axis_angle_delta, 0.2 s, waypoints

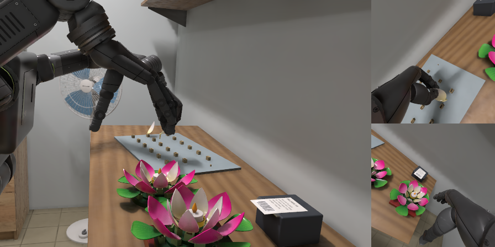R 329 -462 302, 0 0 -100, 100 0 0, 96, tips 15 -12 123, 21 106 124, 4 106 125, -13 107 122, -28 104 102. L 531 188 160, -13 2 -99, -97 18 13, 0, tips 15 -40 124, 23 -51 125, 6 -52 125, -10 -43 56, -22 -41 51. Base. Camera 270 -1015 425, 26 94 -21, 97 -25 6

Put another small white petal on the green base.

right position: 0.0 0.0 0.0; thumb: 0.0 0.0 0.0
left position: -0.5 -6.8 0.4; rotation: -0.09 -0.07 -0.99 5.6; thumb: 0.3 -1.4 -0.5; index: -0.1 0.7 -0.2; middle: 0.0 0.5 -0.3; ring: 0.0 0.0 0.0; little: 0.0 0.0 0.0
base: 0.0 0.0 0.0
